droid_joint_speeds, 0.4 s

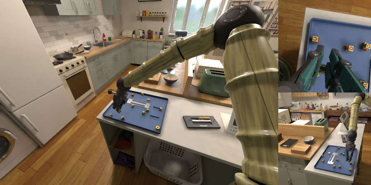R joints 126 10 48 107 -66 -32 18, 694 151 978, 18 31 -93, 86 -50 -1, 13. Torso joints 642. Base. Camera 138 0 1506, 81 0 -59, -1 -100 0

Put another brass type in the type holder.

[0.01, 0.53, -0.07, 0.26, -0.03, -0.10, -0.56, 0.92, 0.002, 0.000, 0.000, 0.000]
